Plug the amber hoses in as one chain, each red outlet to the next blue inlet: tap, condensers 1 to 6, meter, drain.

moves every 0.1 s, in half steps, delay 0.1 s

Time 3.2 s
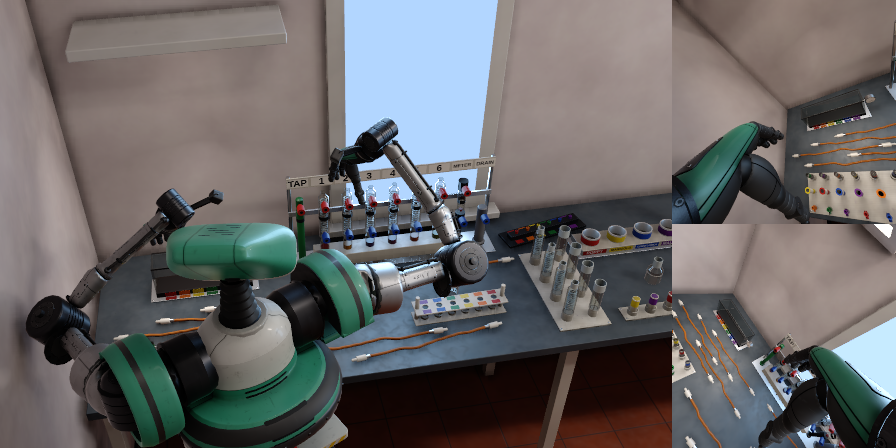C538 R505759613500600500443500582096t515488623i521606624m504606625r487607622l472604602e566769556 L404778579500600500558500419096t515512623i521394624m504394625r487393622l472396602e360770512

hold
B501498495
B505492483
B510485467
B515477452
B518471440
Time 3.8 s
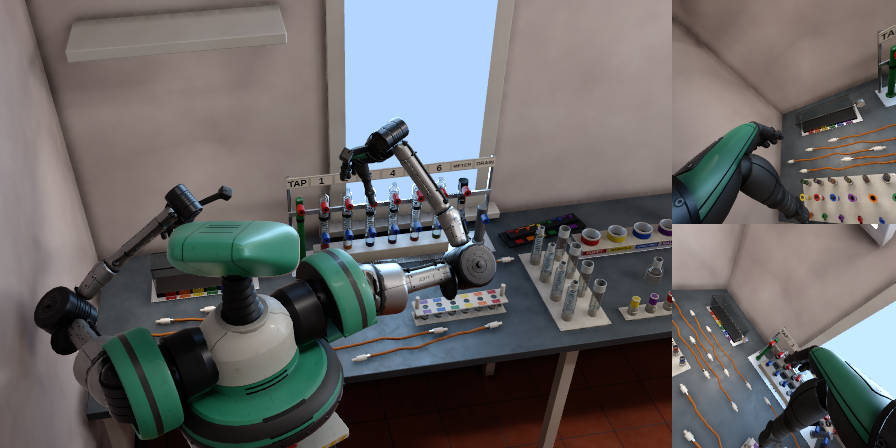C538 R517758614501600500450500586096t515488623i521606624m504606625r487607622l472604602e574769553 L414778589500600500551500414096t515512623i521394624m504394625r487393622l472396602e365770526

B520467432
B520467428
B519468430
B517470436
B515475446
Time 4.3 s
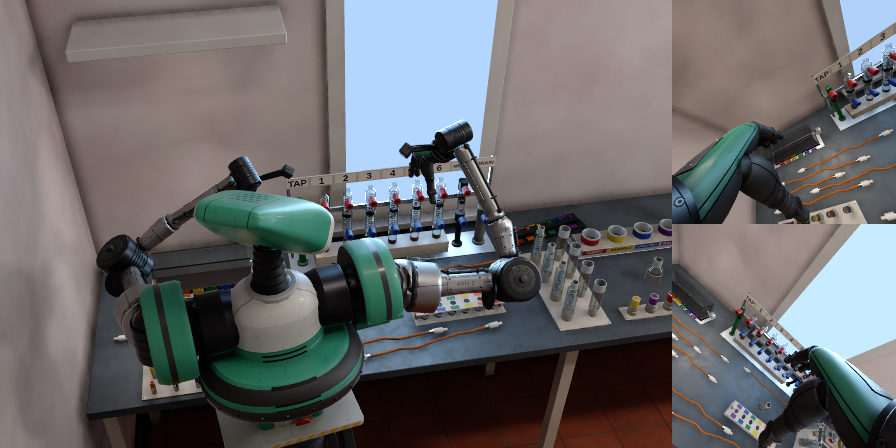C538 R557759614500600500473500596096t515488623i521606624m504606625r487607622l472604602e596769540 L450778615500600499529500404096t515512623i521394624m504394625r487393622l472396602e387770566

B512481459
B507489476
hold
hold
hold
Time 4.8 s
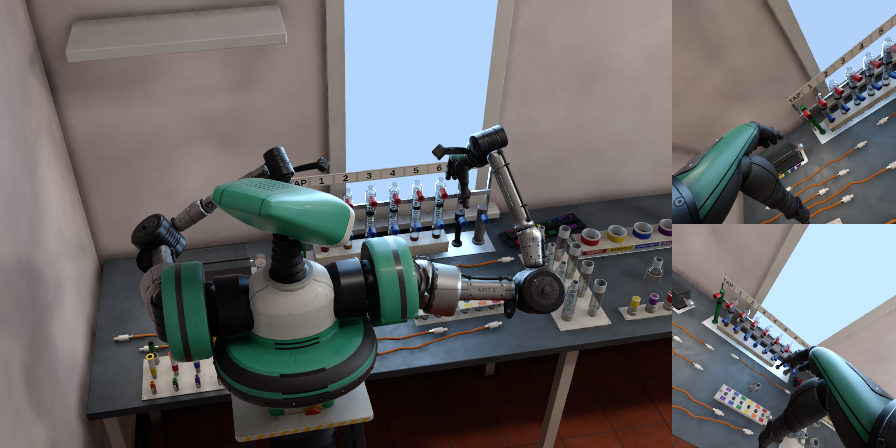C538 R569759611500600500480500598096t515488623i521606624m504606625r487607622l472604602e602769534 L463778621500600500521500402096t515512623i521394624m504394625r487393622l472396602e396770577

hold
hold
hold
hold
hold
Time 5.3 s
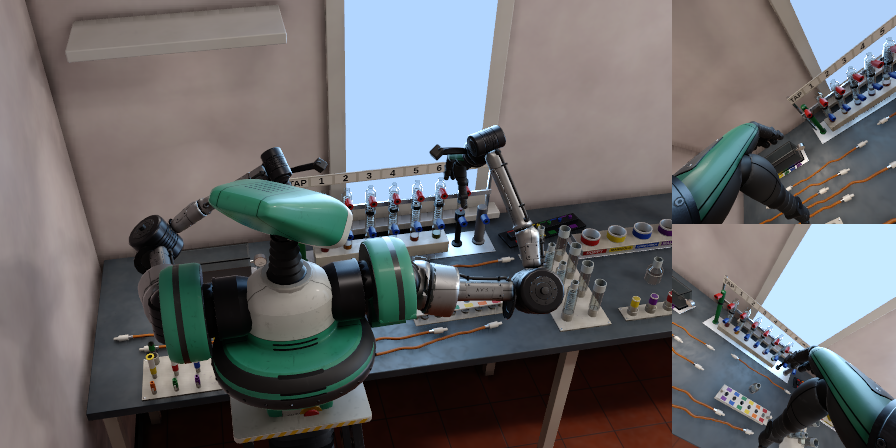C538 R569759612500600500480500598096t515488623i521606624m504606625r487607622l472604602e602769535 L463778621500600500521500402096t515512623i521394624m504394625r487393622l472396602e396770577

hold
hold
hold
hold
Li501500500m501500500r500516501l500505502
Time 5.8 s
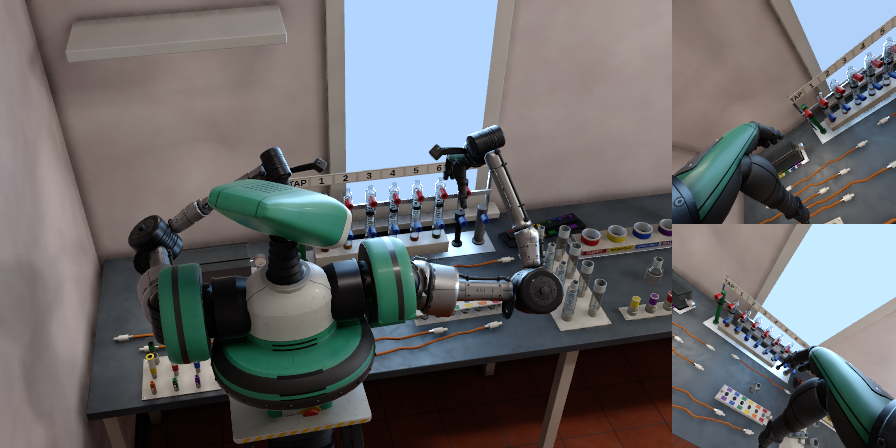C538 R569759611500600500480500598096t515488623i521606624m504606625r487607622l472604602e602769535 L463778621500600500521500402096t515512623i521394624m504394625r487393622l472396602e395770577

Li502500500r500544493l502529507
Li502500500m502500500r502561465l506557491
Lr503546448l507557463
Lr502517459l504530455
Lr501503483l500506469
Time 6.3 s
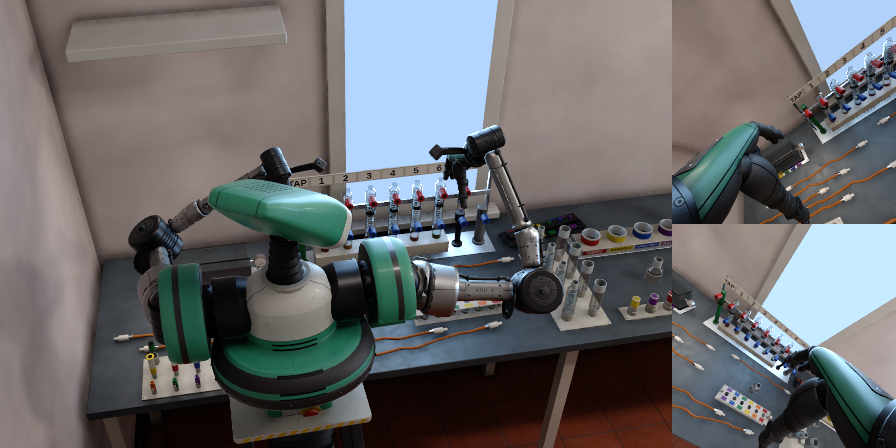C538 R569759611500600500480500598096t515488623i521606624m504606625r487607622l472604602e602769535 L463778621500600500521500402096t515512623i523394624m506394625r490460573l479462572e395770577

Lr500500497l500500490
Lr500500496l501500496
hold
Ri501500500m501500500r500484501l500495502 Lr500500498
Ri502500500r500456492l502471507 Lr500500499
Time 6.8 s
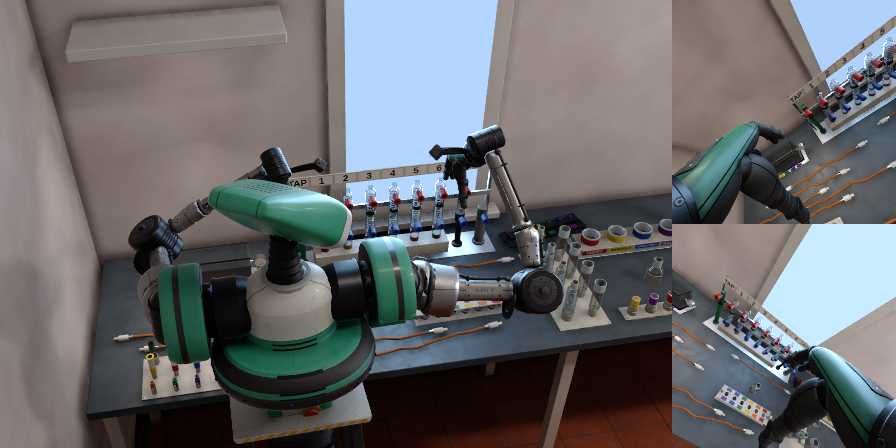C538 R569759611500600500480500598096t515488623i521606624m504606625r487602622l472603603e602769535 L463778621500600500521500402096t515512623i523394624m506394625r490460567l479461560e395770577

Ri502500500m502500500r502439465l506443491 Lr500500499
Rr503455448l507443463
Rl504470455
Rl500494469
Rl500500491
